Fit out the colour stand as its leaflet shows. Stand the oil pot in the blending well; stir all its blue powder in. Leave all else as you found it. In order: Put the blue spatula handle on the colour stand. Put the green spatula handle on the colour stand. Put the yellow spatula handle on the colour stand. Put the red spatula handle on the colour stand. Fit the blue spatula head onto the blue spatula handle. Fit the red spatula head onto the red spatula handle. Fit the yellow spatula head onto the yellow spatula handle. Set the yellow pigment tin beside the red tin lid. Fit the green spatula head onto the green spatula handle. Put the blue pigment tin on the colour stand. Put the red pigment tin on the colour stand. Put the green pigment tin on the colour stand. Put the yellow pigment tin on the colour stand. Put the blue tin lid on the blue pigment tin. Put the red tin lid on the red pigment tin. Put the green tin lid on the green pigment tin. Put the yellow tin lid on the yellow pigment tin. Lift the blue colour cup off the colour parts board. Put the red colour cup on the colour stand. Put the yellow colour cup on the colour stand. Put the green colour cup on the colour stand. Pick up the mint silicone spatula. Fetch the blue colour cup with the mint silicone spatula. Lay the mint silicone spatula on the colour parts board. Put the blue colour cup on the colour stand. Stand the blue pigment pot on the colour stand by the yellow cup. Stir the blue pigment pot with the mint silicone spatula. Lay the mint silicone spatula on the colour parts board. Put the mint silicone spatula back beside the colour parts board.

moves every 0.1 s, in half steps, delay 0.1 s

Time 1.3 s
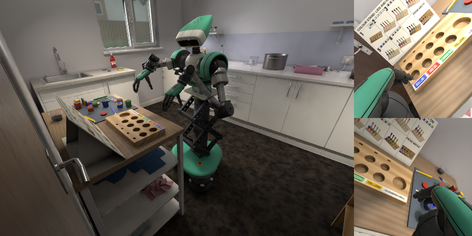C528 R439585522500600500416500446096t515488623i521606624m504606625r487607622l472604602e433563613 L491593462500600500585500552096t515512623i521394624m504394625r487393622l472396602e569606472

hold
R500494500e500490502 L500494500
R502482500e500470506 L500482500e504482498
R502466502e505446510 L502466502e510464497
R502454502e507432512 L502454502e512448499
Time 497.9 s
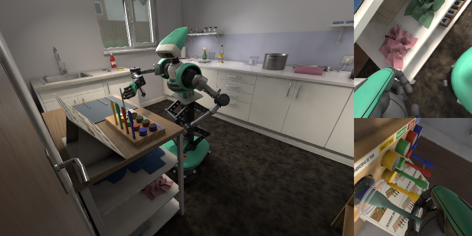C528 R407588489419524446556500417001t518534606i519556608m507544564r490543556l479541551e403574615 L512710505539590519581457540012t517472607i518433608m506457574r490460566l478461559e581612530

R503498478
R532500498e503498490
R541500521e496498506
R530500532
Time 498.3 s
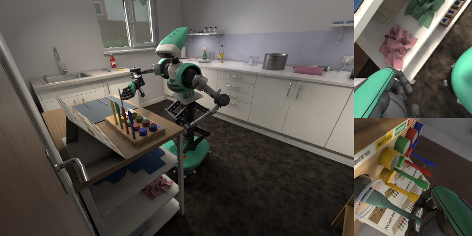C528 R411588488420524446556500417001t518534606i519556608m507544564r490543556l479541551e404574613 L512710505538590519581457540012t517472607i518433608m506457574r490460566l478461559e581612530

R497498522t500503498
R468498502
R459498481
R472500470
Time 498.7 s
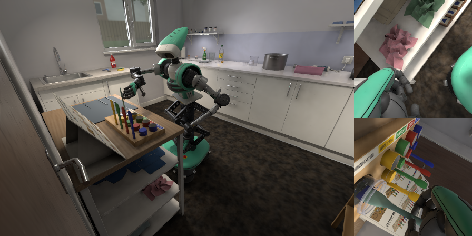C528 R407588489419524446556500417001t518534606i519556608m507544564r490543556l479541551e403574615 L512710505539590519581457540012t517472607i518433608m506457574r490460566l478461559e581612530

R505500478
R532500498
R541498521
R530498532
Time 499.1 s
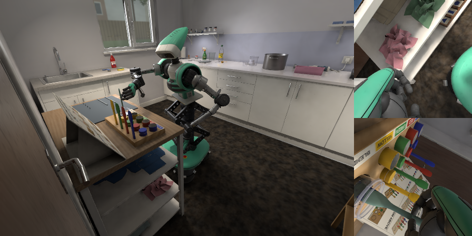C528 R411588488420524446556500417001t518534606i519556608m507544564r490543556l479541551e404575613 L512710505538590519581457540012t517472607i518433608m506457574r490460566l478461559e581612530

R497500522
R468500502
R459500481e502490496
R470498468e507488484
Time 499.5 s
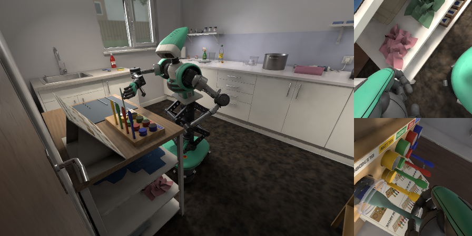C528 R407588489419524446556500417001t518534606i519556608m507544564r490543556l479541551e403574615 L512710505539590519581457540012t517472607i518433608m506457574r490460566l478461559e581612530

R503498478
R532500498t501504498
R541500521t500503498m500501499l500501500
R530500532
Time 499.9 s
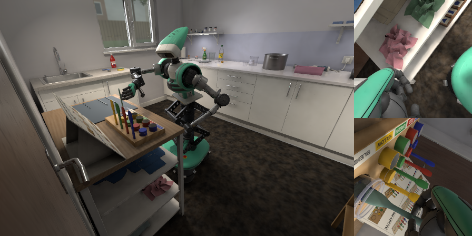C528 R410588488420524446556500417002t518534607i519556608m507545564r490543556l478541551e404574613 L512710505538590519581457540012t517472607i518433608m506457574r490460566l478461559e581612530

R497500522
R470498504
R459498481
R470498468m500499501
